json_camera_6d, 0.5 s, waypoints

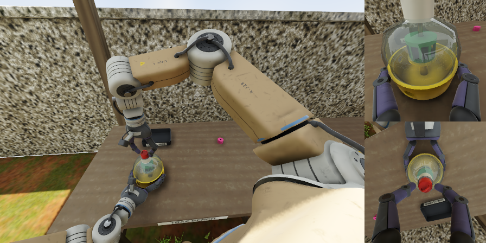R -151 123 483, 0 82 57, -96 -17 24, 39, tips 0 -28 146, 0 28 146. L -149 234 547, 22 -29 93, 97 14 -19, 126, tips 0 67 147, 0 -76 145. Base. Head -41 35. Camera 543, 0 -82 -58
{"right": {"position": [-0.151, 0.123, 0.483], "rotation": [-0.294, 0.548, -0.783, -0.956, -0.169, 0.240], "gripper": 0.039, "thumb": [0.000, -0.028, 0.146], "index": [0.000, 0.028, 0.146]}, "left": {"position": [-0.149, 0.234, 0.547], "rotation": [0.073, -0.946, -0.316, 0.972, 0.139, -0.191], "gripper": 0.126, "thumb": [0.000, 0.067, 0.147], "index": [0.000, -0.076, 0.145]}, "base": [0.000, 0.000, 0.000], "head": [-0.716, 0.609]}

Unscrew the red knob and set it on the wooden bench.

{"right": {"position": [-0.150, 0.125, 0.483], "rotation": [-0.273, 0.550, -0.789, -0.962, -0.156, 0.224], "gripper": 0.030, "thumb": [0.000, -0.024, 0.146], "index": [0.000, 0.023, 0.146]}, "left": {"position": [-0.149, 0.234, 0.547], "rotation": [0.074, -0.946, -0.316, 0.972, 0.140, -0.191], "gripper": 0.111, "thumb": [0.000, 0.049, 0.150], "index": [0.000, -0.052, 0.152]}, "base": [0.000, 0.000, 0.000], "head": [-0.716, 0.609]}
